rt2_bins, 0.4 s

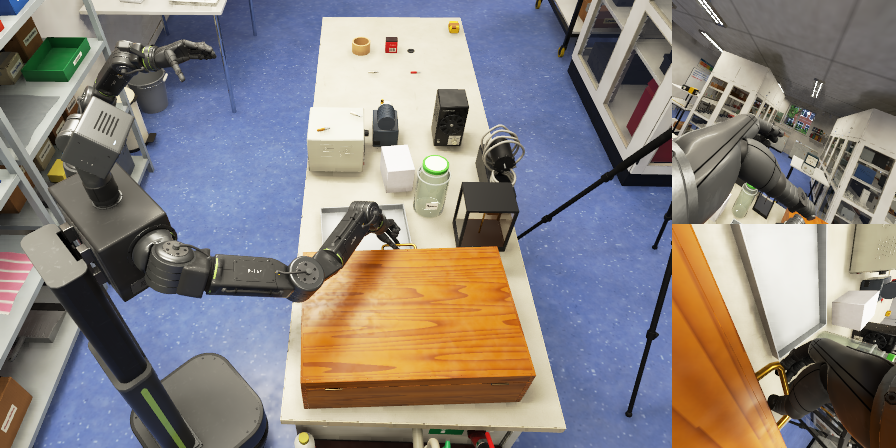R 682 -362 138, 23 -72 -66, 58 64 -50, 24, tips 12 21 104, 20 58 106, 5 58 105, -8 34 55, -18 33 50. L 402 110 675, 9 -98 -18, -93 -2 -37, 81, tips 13 10 103, 18 -89 104, 3 -89 105, -11 -90 102, -24 -88 86. Camera -119 -970 1368, 45 49 -75, 73 -68 -1

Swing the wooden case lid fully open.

0 127 127 129 128 128 128 224 128 132 128 128 121 127 128 122 128 128 128 128 128 128 128 128 128 128 128 128 128 0 128 128 128 128 128 128 128 128 128 128 128 128 128 128 128
